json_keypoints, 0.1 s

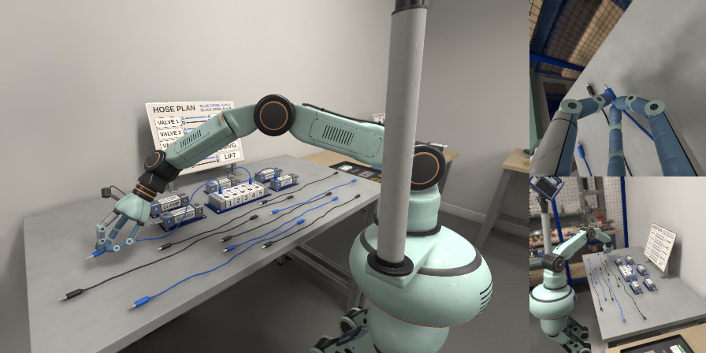R 433 641 899, -10 69 -71, 21 -69 -70, 6, tips 0 -19 147, 7 0 142, -7 0 142. Base. Camera -249 714 1321, 69 -63 -36, -66 -75 3
{"arm": {"points": [445.3, 557.4, 984.0, 430.2, 649.4, 907.4, 435.5, 631.9, 889.6], "thumb": [0.0, -18.6, 146.8], "index": [6.8, -0.1, 141.8], "middle": [-7.0, 0.0, 141.9]}, "base": [0.0, 0.0, 0.000]}

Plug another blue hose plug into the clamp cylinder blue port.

{"arm": {"points": [438.5, 561.9, 1022.6, 428.4, 648.1, 938.9, 435.7, 632.6, 925.0], "thumb": [0.0, -18.5, 146.5], "index": [-5.0, -2.6, 135.0], "middle": [3.7, -2.4, 135.8]}, "base": [-0.2, 0.0, 0.000]}
